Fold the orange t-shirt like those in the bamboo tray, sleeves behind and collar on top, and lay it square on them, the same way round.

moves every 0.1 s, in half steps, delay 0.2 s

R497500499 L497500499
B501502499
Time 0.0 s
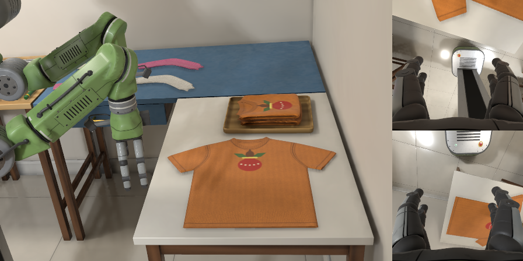C528 R455644480500600500484500599126t518426647i518574647m482574647r482426647e390609450 L441643545500600500516500401126t518574647i518426647m482426647r482574647e369608546

B505509496
B511518492
B517526488
B521534484
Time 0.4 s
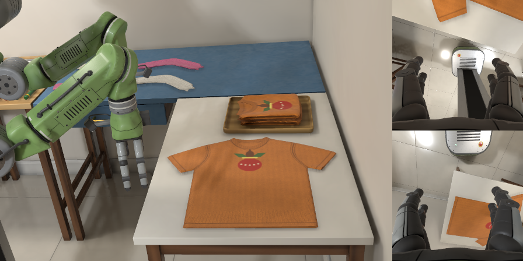C528 R455644481500600500485500599126t518426647i518574647m482574647r482426647e390609451 L442643546500600500515500401126t518574647i518426647m482426647r482574647e370608547

R506500508 B525541481
L504500505 B529546478
B532550476
R500500500 B534554475
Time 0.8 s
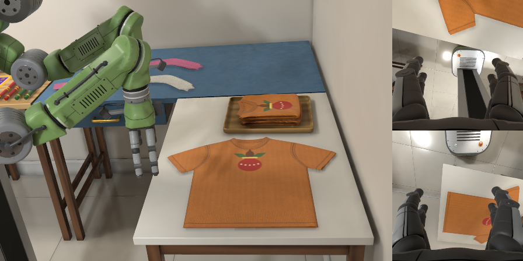C528 R464643496500600500491500600126t518426647i518574647m482574647r482426647e397609471 L454643562500600500509500400126t518574647i518426647m482426647r482574647e383608568

B536556474
B536557474
B535556474
L498500501 B534553475
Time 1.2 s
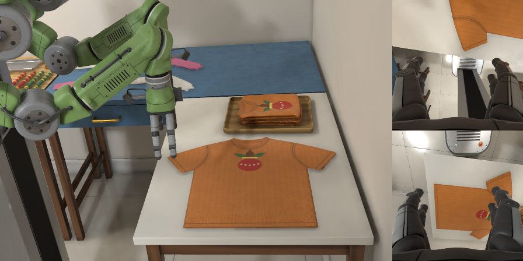C528 R474643512500600500498500600126t518426647i518574647m482574647r482426647e404609488 L469643578500600500502500400126t518574647i518426647m482426647r482574647e396608586

B532550476
B529546478
B525540481
B520533485
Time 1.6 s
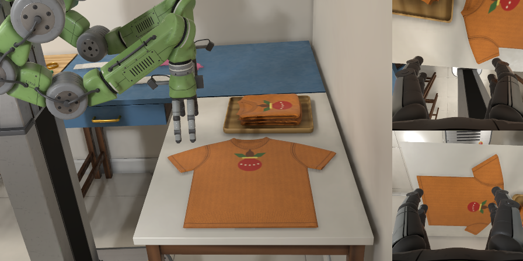C528 R488644531500600500506500600126t518426647i518574647m482574647r482426647e418608515 L489644597500600500494500400126t518574647i518426647m482426647r482574647e418608613

B515525488
B511517492
B506509496
hold
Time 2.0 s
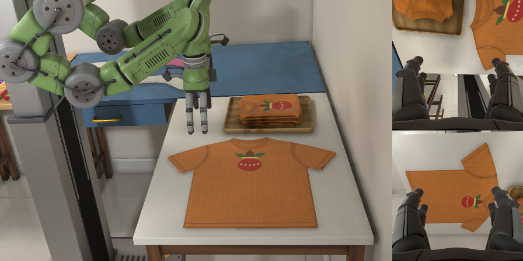C528 R494644538500600500510500600126t518426647i518574647m482574647r482426647e423608524 L498644605500600500490500400126t518574647i518426647m482426647r482574647e427608622

hold
hold
hold
hold
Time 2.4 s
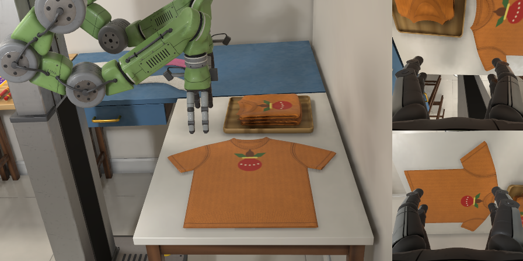C528 R495643538500600500510500599126t518426647i518574647m482574647r482426647e424608526 L498643604500600500490500401126t518574647i518426647m482426647r482574647e429608624

hold
hold
hold
hold
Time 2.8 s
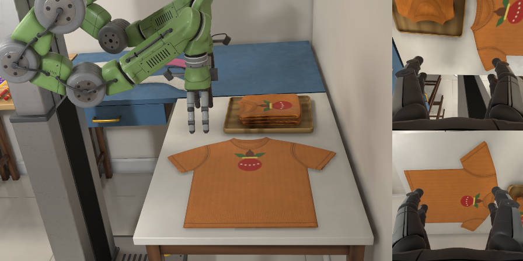C528 R495644539500600500510500599126t518426647i518574647m482574647r482426647e424609526 L498644605500600500490500401126t518574647i518426647m482426647r482574647e429608624

R502498490500494500500 L510496502500496500500
R510496483500488500500 L525494507500492500500
R517494475500484500500 L542494510500488500500
R522494466500478500500 L554492514499484498500
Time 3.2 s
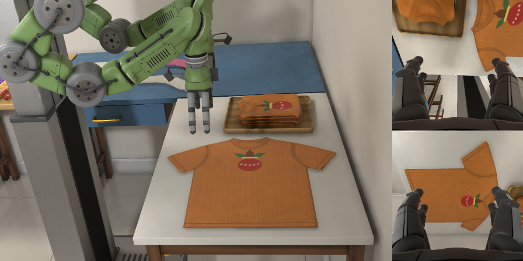C528 R496643537500600500507500600126t518426647i518574647m482574647r482426647e425608526 L500643605500600500492500400126t518574647i518426647m482426647r482574647e430608624

R527492458500474500500 L564488516499480498500
R530492454499472498500 L569484518502478499500
R530492454499470498500 L569482518502478499500
R528490455499470498500 L569482518499478498500
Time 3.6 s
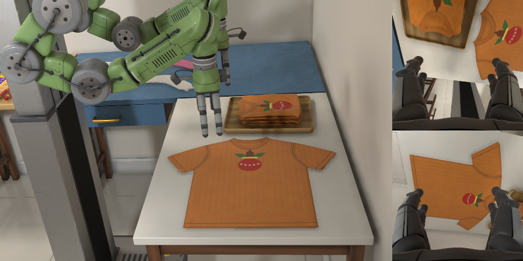C528 R502642528500600500487500599126t518426647i518574647m482574647r482426647e430606526 L515641609499600500507500400126t518574647i518426647m482426647r482574647e444605621

R528488453499470498500 L569482518499480498500
R528488453500470500500 L569484518501478497500
R528490453500470500500 L571484517501478497500
R528490455499470498500e517496495 L572484519501478497500e566478502
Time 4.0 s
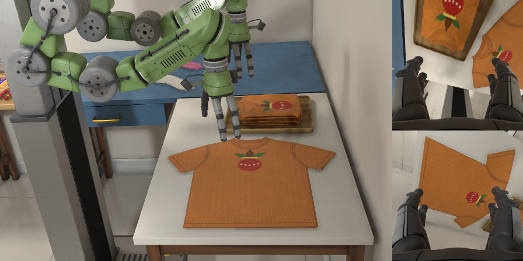C528 R509640517500600501464499593126t518426647i518574647m482574647r482426647e437604524 L531637613499600500524500403126t518574647i518426647m482426647r482574647e459602620

R528490455499472498500e537496486 L571484517501478497500e564472503
R529490452498472501500e541498484 L569484518501478497500e564472503
R528490453498470501500e539490483 L569486518501478497500
R528490455499470498500e532486484 L569486518499480498500
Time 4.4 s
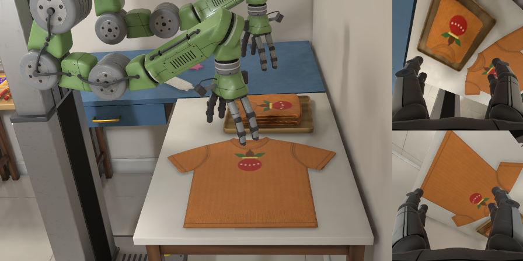C528 R516638507499600501444499583126t518426647i518574647m482574647r482426647e445602520 L547634617499600500539501408126t518574647i518426647m482426647r482574647e474596621

R526490458499472498500e518496490 L564486516499480498500e557472506
R521490463499476498500e530490483 L557486515501482497500
R516492471500482500500e525490487 L542488512500486496500
R511496480499488498500e518492490 L529492507500490496500
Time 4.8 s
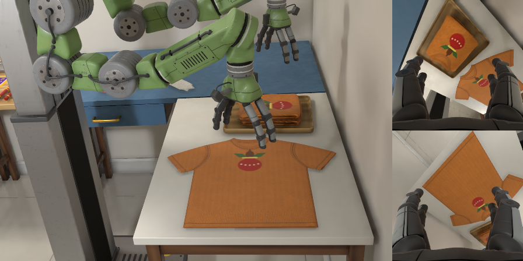C528 R522636498500600500428500569126t518426647i518574647m482574647r482426647e451599517 L561631620499600500553501415126t518574647i518426647m482426647r482574647e487589622

R504496489499494498500 L514496503
hold
L496500502500500500500
hold
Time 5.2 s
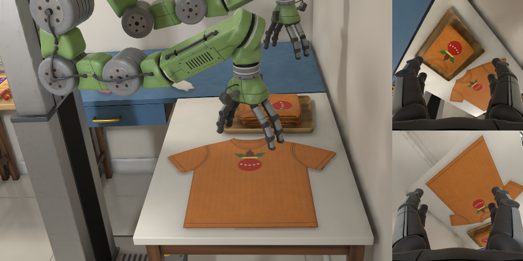C528 R524636495500600501424500565126t518426647i518574647m482574647r482426647e453598515 L566631621500600500557500418126t518574647i518426647m482426647r482574647e491589622

hold
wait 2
L496498500
R496498500
hold
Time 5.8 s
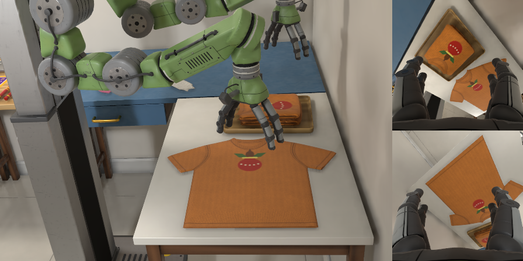C528 R524636495500600500424500565126t518426647i518574647m482574647r482426647e453598515 L566631621500600500557500418126t518574647i518426647m482426647r482574647e491589623

hold
R498498501
hold
R500500500500498500500t500505500i500495500m500495500r500505500 L496498495500498500500t500494500i500506500m500506500r500494500
R503504497500496500500t500511500i500489500m500489500r500511500 L493502488500494500500t500489500i500511500m500511500r500489500
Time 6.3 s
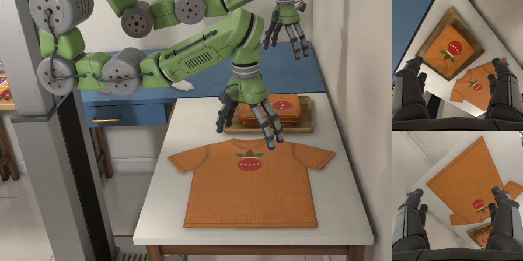C528 R523636495500600500424500565126t518426647i518574647m482574647r482426647e453598515 L566631621500600500557500418126t518574647i518426647m482426647r482574647e491589622

R508510492500492500500t500512500i500489500m500489500r500511500 L491506475500490500500t500488500i500512500m500512500r500488500
R513516490500490500500t500510499i500489499m500489499r500511499 L489510465500486500500t500491500i500511500m500511500r500489500
R517520488500488500500t500507500i500489500m500489500r500511500 L488512457500484500500t500493500i500511500m500511500r500489500
R518522486499486498500t500505500i500489500m500489500r500511500 L486518454500482500500t500495500i500511500m500511500r500489500
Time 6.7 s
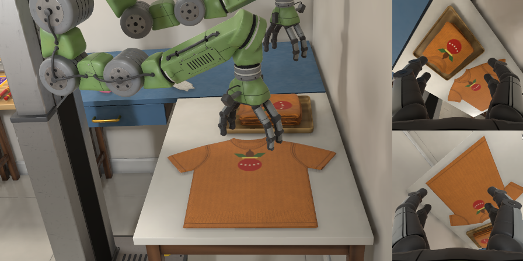C528 R525637494500600500422500563112t518436647i518564647m482564647r482436647e454599515 L565632619500600500560500420112t518564647i518436647m482436647r482564647e490590621

R518524486499486498500t500505500i500488500m500488500r500512500 L486520452499480498500t500495500i500511500m500511500r500489500
R519524488499486498500t500506500i500489500m500489500r500511500 L486522454499480498500t500494500i500511500m500511500r500489500
R517526488499484498500t500507500i500489500m500489500r500511500 L485524456500480500500t500493500i500511500m500511500r500489500
R517526488500484500500t500508500i500488500m500488500r500512500 L487524455500478500500t500492500i500511500m500511500r500489500
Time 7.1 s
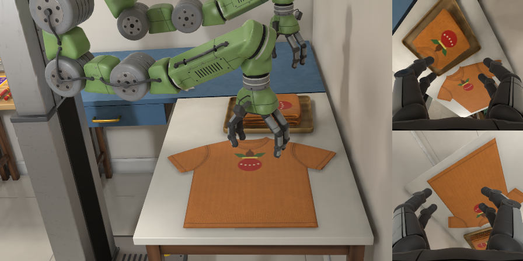C528 R530643491500600500415500553088t518445647i518549647m482549647r482451647e459602513 L562636607501600500572500431089t518555647i518450647m482450647r482550647e488596616

R517526488500486500500t500509500i500488500m500488500r500512500 L488528457498478501500t500491500i500512500m500512500r500488500
R515528489499486498500t500509500i500489500m500489500r500511500 L488528462498480501500t500491500i500511500m500511500r500489500
R513528490499486498500t500509500i500495500m500495500r500505500 L489528464500480500500t500491500i500505500m500505500r500495500
R512528493499486498500t500510500i500496500m500496500r500504500 L487530464500480500500t500491500i500504500m500504500r500496500
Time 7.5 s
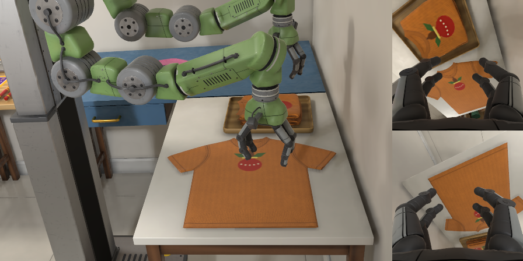C528 R533648488499600500410499544068t518453647i518538647m482538647r482462647e462603512 L560641599500600500581500442069t518547647i518462647m482462647r482538647e487600613

R512528493499486498500t500501500 L487532464500480500500t500493500i500501500m500501500r500499500
R510528493499484498500t500506499i500487497m500487497r500513497 L488532468500480500500t500495499i500512498m500512498r500488498
R508530494500484500500t500502500i500499500m500499500r500501500 L488532468499480498500t500498500i500502500m500502500r500498500
R509532496500486500500t500505500 L490534472499480498500t500498500i500502500m500502500r500498500
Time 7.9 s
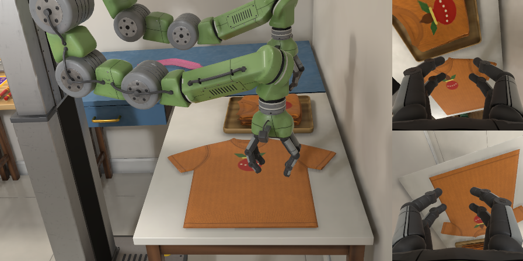C528 R537656486500600500406500533052t518463647i518531647m482531647r482469647e465606510 L557649589500600501590501457051t518535647i518468647m482468647r482532647e485606608

R509532496499488498500t500501500i500503501m500503501r500497501 L490536472498480501500t500497500i500496500m500496500r500504500
R507530495499488498500t500503500i500503500m500503500r500497500 L489534474500482500500t500497500i500497500m500497500r500503500
R505530496500490500500 L490536476499486498500i500498500
R506532498499492498500 L490540476499488498500
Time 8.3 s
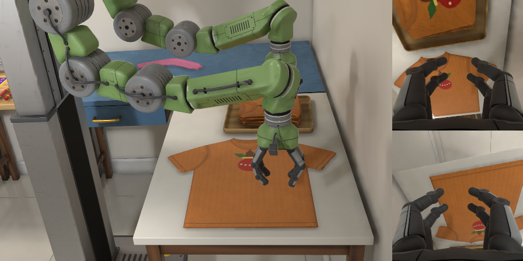C528 R540663484500600500403500522046t518467646i518529647m482529647r482471647e467608509 L556657583500600500596500471045t518532647i518471646m482471646r482529646e483611606

R506534498499494498500t500501500 L491542480500490500500
R506534498499494498500 L489546481500490500500
R506534498499494498500 L491548480499490498500
R502538499500494500500 L492550482499490498500
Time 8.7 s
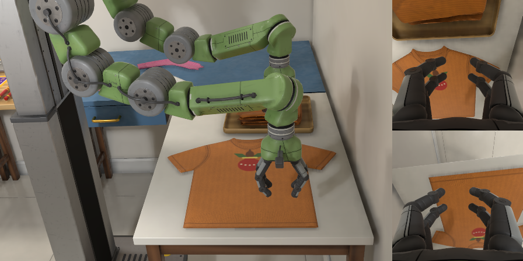C528 R541671483500600500401500516045t518469646i518531646m482531646r482469646e468610509 L554667577500600501598500480045t518531647i518470647m482470646r482530646e482615604

R501536497500494500500 L492548486498492501500
R502534499500494500500 L491546489498492501500
R500526500499496498500 L493538490499492498500
R498518501499496498500 L493528494
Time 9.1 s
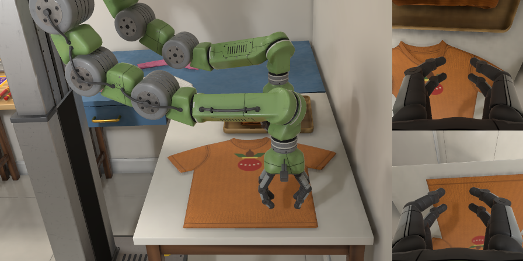C528 R542680482499600500401499512045t518469646i518531646m482531646r482469646e470612508 L553678573499600500599501487045t518531647i518470647m482470646r482530646e481618603

R498510501 L495516498499498498500
hold
hold
R499498503
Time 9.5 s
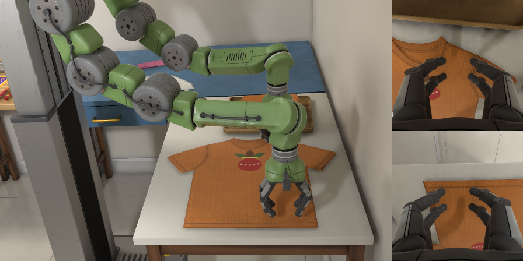C528 R543684482500600500400500509045t518469646i518531646m482531646r482469646e470613508 L552683572500600500600500490045t518531647i518470647m482470646r482530646e480619602

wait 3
R496496502 L497498503
hold
L499498503
R499498503
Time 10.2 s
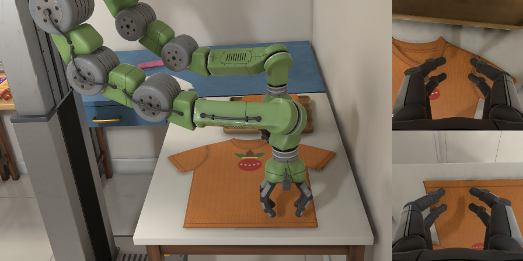C528 R543684482500600500400500509045t518469646i518531646m482531646r482469646e470613508 L552684572500600500600500490045t518531647i518470647m482470646r482530646e480619602

hold
hold
R498500501 L498502501
R498504501 L498504501
R498508501 L498508501
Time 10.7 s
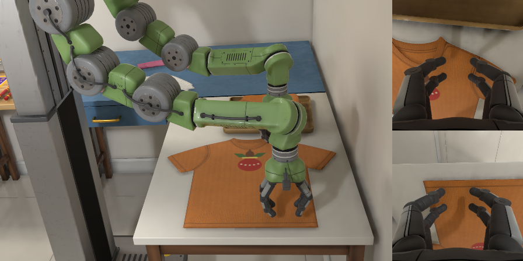C528 R543684483500600500400500509045t518469646i518531646m482531646r482469646e470613508 L552684572501600500600499490045t518531647i518470647m482470646r482530646e480619602

R499510503 L498510501
R499512503 L497512499500500500500
R498514501 L499514498
R498514501 L499514498
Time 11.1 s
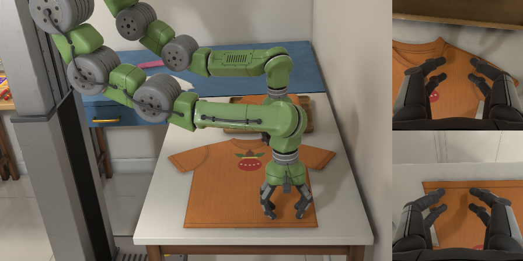C528 R543686483500600500400500509045t518469646i518531646m482531646r482469646e470613508 L552686572500600500600500490045t518531647i518470647m482470646r482530646e480619602

R499512503 L497512499
R499508503 L498508501
R498506501 L498506501
hold
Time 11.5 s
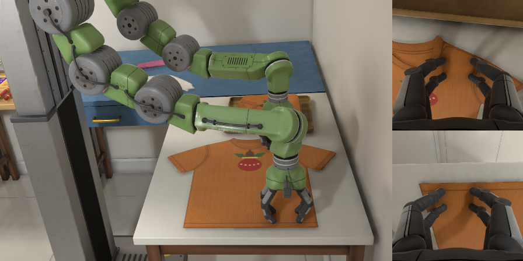C528 R543689483500600500400500509045t518469646i518531646m482531646r482469646e471614508 L552689571500600500600500490045t518531647i518470647m482470646r482530646e481619602

hold
Rt500503500i500498500m500498500r500502500 Lt500497500i500503500m500502500r500498500
Rt500505500i500496500m500496500r500504500 Lt500495500i500505500m500505500r500495500
Rr500504500 Lt500495500
Rt500505500i500496500m500496500r500504500 Lt500495500i500505500r500495500
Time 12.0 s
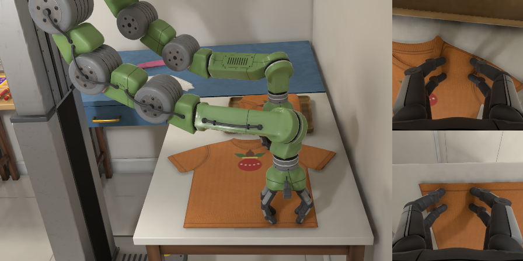C528 R543689483500600500400500509042t518472646i518530646m482530646r482471646e471614508 L552689571500600500600500490041t518528647i518471646m482470646r482529646e481619601

Rt500505500i500496500m500496500r500504500 Lt500495500i500505500m500505500r500496500
Rt500505500i500496500m500496500r500504500 Lt500495500r500496500
Rt500505500i500496500m500496500r500504500 Lt500495500i500504500m500504500r500496500
Rt500505500i500496500m500496500r500504500 Lt500495500i500504500m500504500r500496500
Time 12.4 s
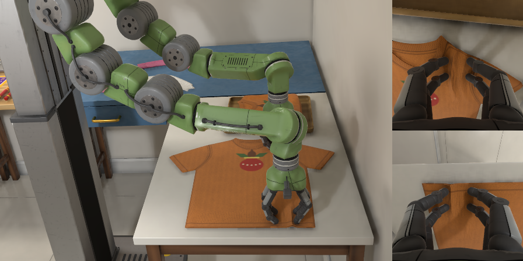C528 R543689482500600500400500509033t518477646i518526646m482526646r482475646e471614508 L552689571500600500600500490031t518523647i518476646m482475646r482524646e481619601

Rt500505500i500496500m500496500r500504500 Lt500495500i500504500m500504500r500496500
Rt500505500i500496500m500496500r500504500 Lt500495500i500504500m500504500r500496500
Rt500504500i500496500m500496500r500504500 Lt500495500i500504501m500504501r500496501
Rt500504500i500496500m500496500r500504500 Lt500495500i500504501m500504501r500496501
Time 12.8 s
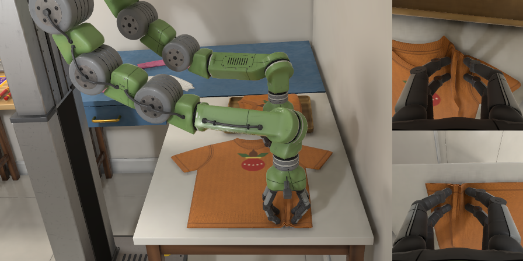C528 R543689482500600500400500509022t518483646i518521646m482521646r482480646e471614508 L552689571500600500600500490020t518517647i518481646m482480646r482519646e481619601

Rt500504500m500496500r500504500 Lt500495500i500504500m500504500r500496500
Rt500504500i500496500m500496500 Lt500495500i500506500m500505500r500495500
Rt500504500m500496500r500504500 Lt500495500i500506500m500506500r500494500
Rt500504500i500496500m500496500 Lt500495500
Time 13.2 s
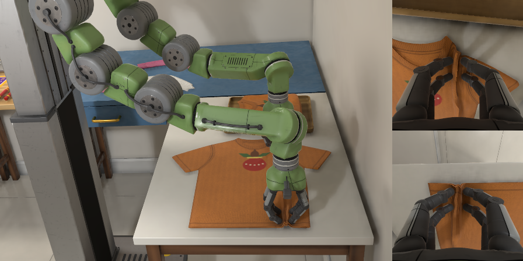C528 R543689482500600500400500509013t518488646i518518646m482517646r482484646e471614508 L552689571500600500600500490010t518511647i518485647m482484647r482515647e481619601

Rt500504500i500496500m500496500r500504500 Lt500495500i500506500m500505500r500495500
Rt500504500m500496500 Lt500494500i500506500m500506500r500494500
Rt500505500i500496500m500496500r500504500 Lt500494499i500507499
Rt500505500i500495500m500495500r500504501 Lt500495499i500503499m500506500r500494500
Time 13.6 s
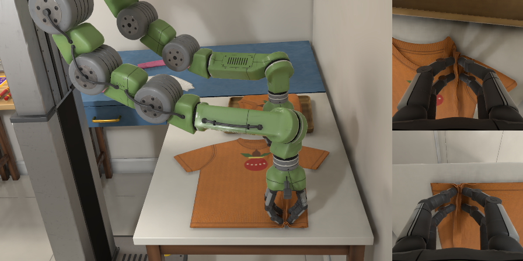C528 R543689482500600500400500509007t518492647i518515646m482514646r482488646e471614508 L552689571500600500600500490003t518507648i518488648m482488647r482509647e481619601

Rt500505500m500495500 Lt500498498m500507499r500493499
Rt500501499i500494499m500495500r500505500 Lm500508499r500492499
Rt500501499i500498499m500494499r500506499 Lt500492496i500511495m500511495r500490495
Rm500493499r500507499 Lt500483492i500523489m500523488r500478488
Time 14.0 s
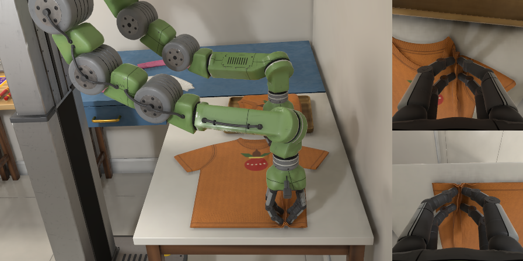C528 R543689482500600500400500509005t518494648i518515648m482511647r482490647e471614508 L552689571501600500600499490002t518506648i518488648m482490648r482507648e481619601

Rm500495499r500507499 Lt500475486i500534480m500534478r500467478
Rt500510495i500486494m500486493r500514493 Lt500474485i500536478m500536476r500465476
Rt500518490i500473487m500473485r500526485
Rt500525485i500465480m500464477r500535477
Rt500524486r500534478
hold
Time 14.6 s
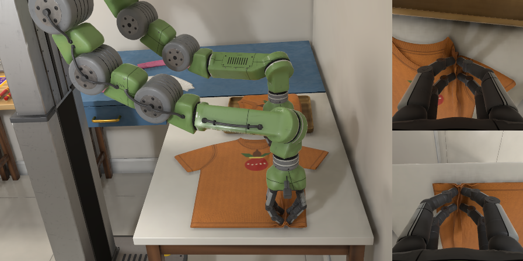C528 R543689483500600500400500509002t518495646i518513646m482509647r482492647e471614508 L552689571500600500600500490000t518505647i518488647m482490648r482507647e481619601

Rm500466479
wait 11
R496496502 L497498503
R496488502 L497490503
R496476502 L497478503
R498466501 L496468502
R498458501 L496460502
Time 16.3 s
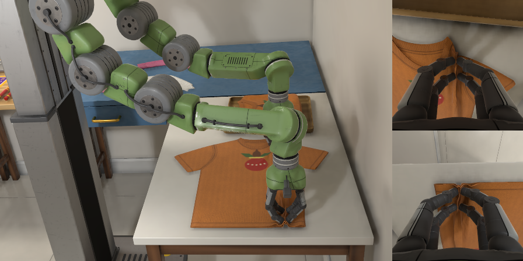C528 R543688483500600500400500509002t518495646i518513646m482508647r482492647e470614508 L552688571500600500600500490000t518505647i518488647m482490648r482507647e481619602

R496456502 L496458502
R499456503 L499456503
R503456501 L501456502
R503458501 L503456501
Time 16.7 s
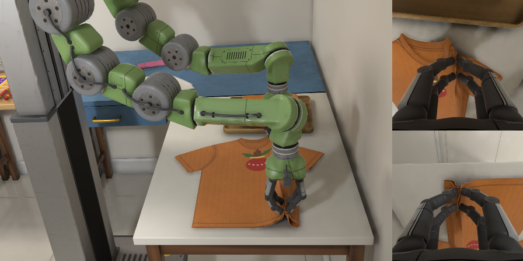C528 R543680482500600500400500509002t518495646i518513646m482508647r482492647e470612508 L552680571501600500600499490000t518505647i518488647m482490648r482507647e480618602

R503456501 L503458501
R503456501 L501458502
R503456501 L502456504
R504456500 L503456503
